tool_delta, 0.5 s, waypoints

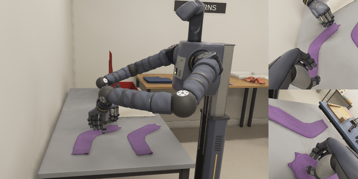R -108 523 1315, 0 100 0, 60 0 -80, 24, tips 15 27 124, 21 66 125, 4 66 125, -12 67 122, -28 69 109. L -136 460 1022, 1 100 1, 49 0 -87, 24, tips 15 -27 124, 21 -66 125, 4 -66 125, -12 -67 122, -28 -69 109. Base. Camera 586, 1 25 97, 100 -3 0

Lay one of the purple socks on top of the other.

R501501501500500500499t500500500i500500500m500500500l500500500 L417443563500499542499t500500500i500500500m500500500l500500500 B500500500
